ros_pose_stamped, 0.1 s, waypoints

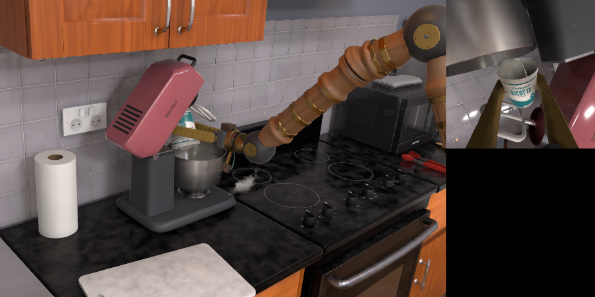R 1024 205 266, 99 15 -7, -14 98 16, 87. Camera -184 1186 806, 66 -66 -36, -68 -73 8
pose: {position: {x: 1.0235, y: 0.2048, z: 0.2659}, orientation: {x: 0.002, y: 0.732, z: 0.107, w: 0.673}}
gripper: {position: 0.0867}

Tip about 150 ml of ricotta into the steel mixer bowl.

pose: {position: {x: 1.0227, y: 0.2050, z: 0.2653}, orientation: {x: -0.002, y: 0.733, z: 0.110, w: 0.672}}
gripper: {position: 0.0761}
